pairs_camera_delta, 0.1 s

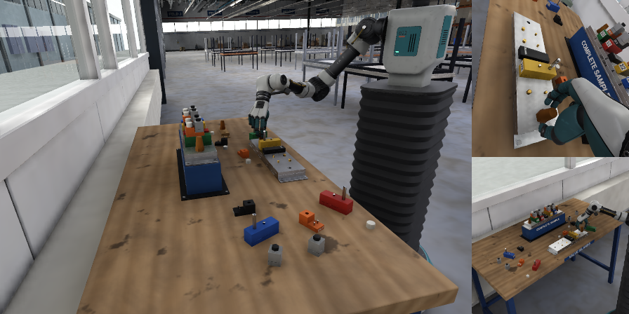R 115 -106 1281, 3 92 39, -37 38 -85, 34, tips 15 22 124, 24 71 125, 7 72 126, -10 40 66, -21 39 60. Base. Camera 1327, -4 -93 -37

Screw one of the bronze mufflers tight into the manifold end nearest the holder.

position x=+0 y=-1 z=-1 rotation rx=-1.6 ry=-24.7 rz=-10.9 grip=+1 thumb thumb_x=+0 thumb_y=+0 thumb_z=+0 index index_x=+0 index_y=+0 index_z=+0 middle middle_x=+0 middle_y=+0 middle_z=+0 ring ring_x=+0 ring_y=+0 ring_z=-1 little little_x=+1 little_y=+0 little_z=+0 | base forward=+0 left=+0 turn_left=+0.0
